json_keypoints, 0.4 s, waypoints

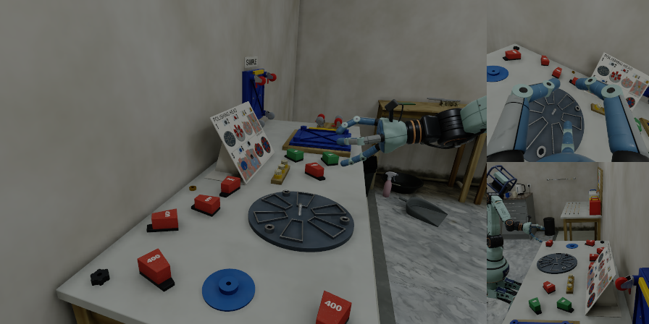R 455 -138 281, 97 11 -20, 9 -99 -11, 73, tips 0 -23 147, 20 11 147, -76 44 144. Base. Camera 427 633 499, 35 -86 -36, -93 -38 0
{"arm": {"points": [338.3, -151.0, 304.4, 451.0, -91.8, 285.9, 459.4, -183.6, 275.4], "thumb": [0.0, -22.6, 147.0], "index": [19.6, 11.3, 146.7], "middle": [-76.1, 43.9, 143.7]}, "base": [0.0, 0.0, 0.000]}

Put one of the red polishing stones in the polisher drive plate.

{"arm": {"points": [340.0, -150.1, 303.5, 452.7, -91.0, 284.8, 460.9, -182.7, 274.4], "thumb": [0.0, -22.5, 147.0], "index": [20.1, 11.6, 146.7], "middle": [-75.7, 43.7, 143.7]}, "base": [55.3, 42.7, 0.041]}
